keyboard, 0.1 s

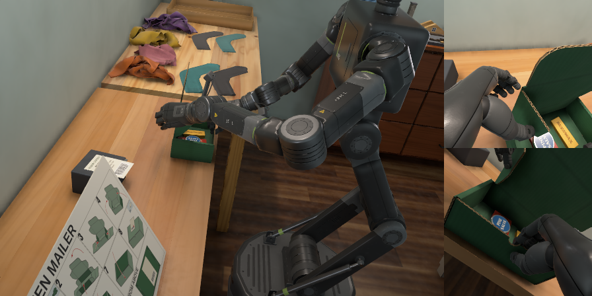R 74 729 1266, -31 95 -1, -95 -31 -5, 0, tips 15 42 123, 22 54 125, 3 54 125, -13 53 122, -29 55 110. L -54 638 1159, 5 70 71, 100 0 -6, 68, tips 15 -4 125, 21 -87 125, 4 -88 125, -13 -87 122, -27 -87 110. Base. Camera 1580, 7 53 84, 99 -13 0

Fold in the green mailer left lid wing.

L> a7 f1 w3 q1
